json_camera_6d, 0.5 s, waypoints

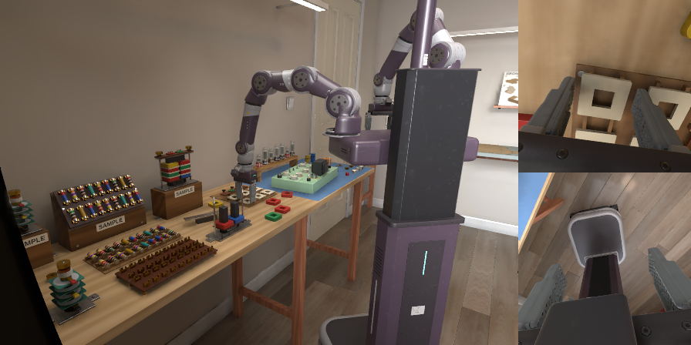R 536 -185 1453, 0 97 26, 99 -4 15, 94. L -58 108 1403, 1 97 26, -79 -15 60, 64. Base. Camera 498, 0 -97 -26
{"right": {"position": [0.536, -0.185, 1.453], "rotation": [-0.151, -0.252, 0.956, 0.989, -0.041, 0.145], "gripper": 0.094}, "left": {"position": [-0.058, 0.108, 1.403], "rotation": [-0.615, 0.206, -0.761, -0.788, -0.154, 0.596], "gripper": 0.064}, "base": [0.000, 0.000, 0.000]}

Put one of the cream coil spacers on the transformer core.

{"right": {"position": [0.536, -0.185, 1.453], "rotation": [-0.151, -0.252, 0.956, 0.989, -0.041, 0.145], "gripper": 0.094}, "left": {"position": [-0.057, 0.117, 1.406], "rotation": [-0.616, 0.204, -0.761, -0.788, -0.161, 0.594], "gripper": 0.064}, "base": [0.000, 0.000, 0.000]}
